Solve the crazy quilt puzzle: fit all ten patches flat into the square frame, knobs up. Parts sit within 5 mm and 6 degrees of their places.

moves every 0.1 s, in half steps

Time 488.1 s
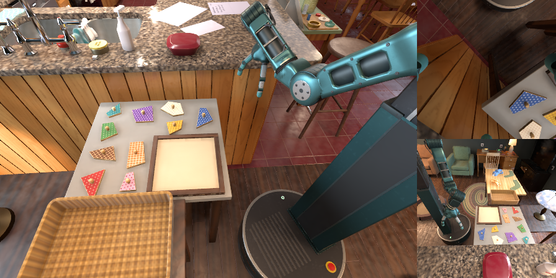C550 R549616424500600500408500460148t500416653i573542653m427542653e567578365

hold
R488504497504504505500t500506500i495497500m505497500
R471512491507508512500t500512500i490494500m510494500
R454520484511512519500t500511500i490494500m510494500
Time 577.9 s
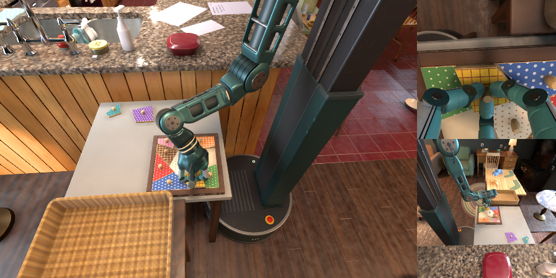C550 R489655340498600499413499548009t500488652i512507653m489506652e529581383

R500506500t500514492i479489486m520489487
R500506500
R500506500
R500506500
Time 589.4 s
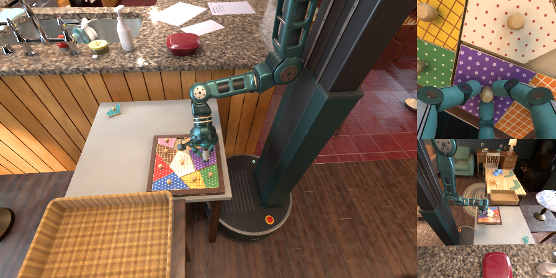C550 R497658365501600499482502598018t500482652i515509652m485508652e556582394

Ri505503500m494504500
Ri504502500
R498496501t500497500i505503500m497502500
R498480501t500496500i503502500
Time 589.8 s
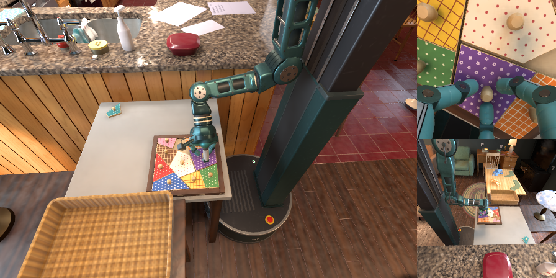C550 R497657365501600498482502598028t500479652i520512652m480511652e556582394

R495464504500502500500i501501500
R479454513500508500500
R462454526498514501500
R440464537498520501500
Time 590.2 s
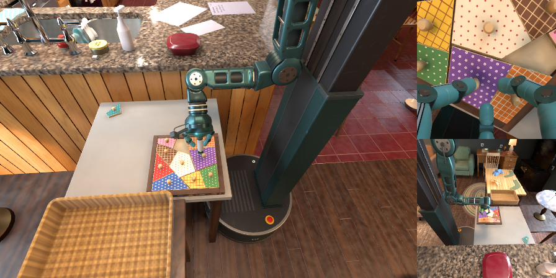C550 R493649368500600498488502599031t500476652i521512652m480512652e555582393

R424474546498526501500
R419474552498528501500
R419470552500528503500
R421468551500528503500
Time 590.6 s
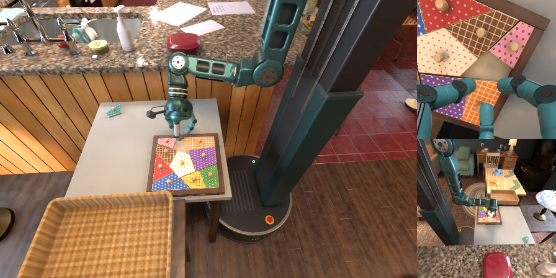C550 R475642378498600496508504600031t500476652i521512652m480512652e543583392

R419466552498528504500
R419466552499528506500
R421466551501528504500
R419466549500528503500
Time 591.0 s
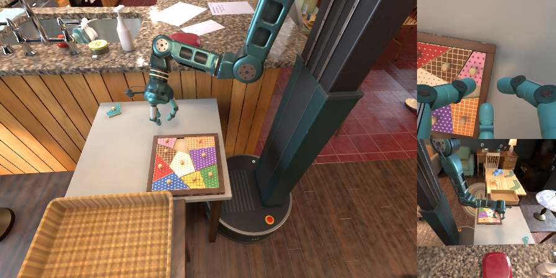C550 R455634391494600496532506595031t500476652i521512652m480512652e530582395

R421466551498528504500
R421466551499528506500
R421466551501528504500
R419466552501530504500
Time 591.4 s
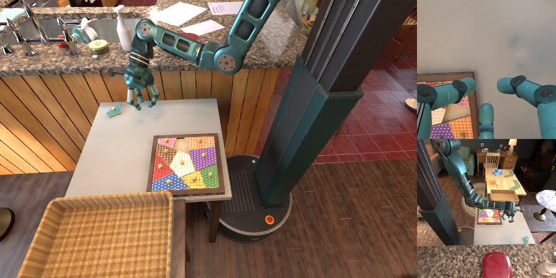C550 R437626402491600496551508585031t500476652i521512652m480512652e516578400

R421466551501528504500
R419466549501528504500
R419466549501528504500
R419466552501528504500
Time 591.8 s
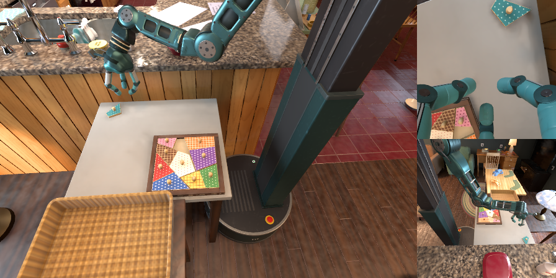C550 R419619414488599499569509572031t500476652i521512652m480512652e502571406

R421466551502528506500
R422466550502528506500
R424468548501528504500
R432470542501524504500
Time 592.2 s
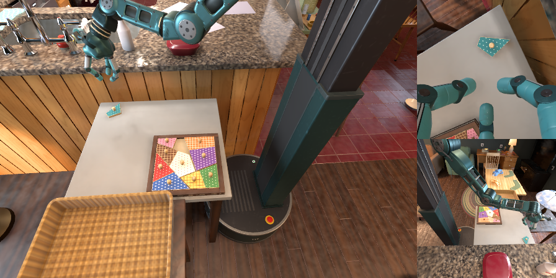C550 R404613423486599501581511558031t500476652i521512652m480512652e489560411

R442474535501520504500
R454480529502516503500
R467484522502512503500
R483492510
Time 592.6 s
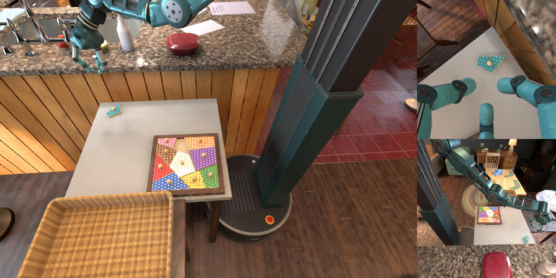C550 R393608430484599504587512547031t500476652i521512652m480512652e480551414

R495498504501502502500
hold
hold
hold
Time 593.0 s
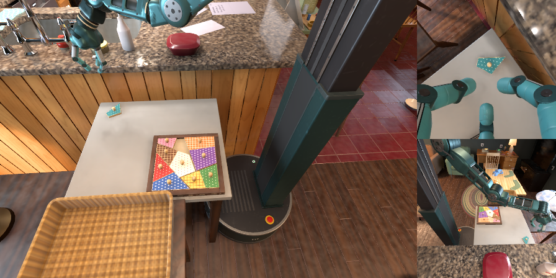C550 R392608430483598505588513547031t500476652i521512652m480512652e480550414

R500506500
R500518500e500518500
R500530500e500534500
R502542499e500542500
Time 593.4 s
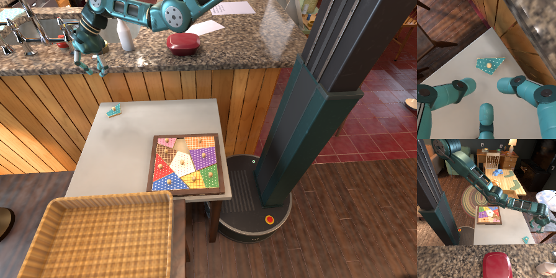C550 R392613430483598505588513547031t500476652i521512652m480512652e480554414

R500548500e500540500
R500548500e500540500
R500544500e498540501
R500542500e500540500
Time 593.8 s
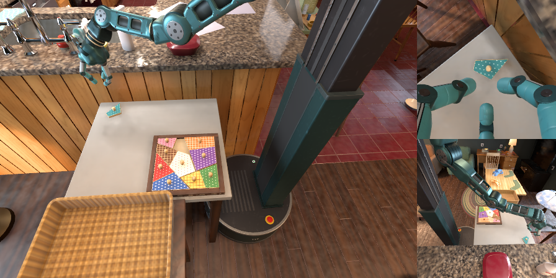C550 R392624430483599505588513547031t500476652i521512652m480512652e480563414

R500538500e500540500
R500538500e500540500
R500540500e500540500
R500540500e500540500
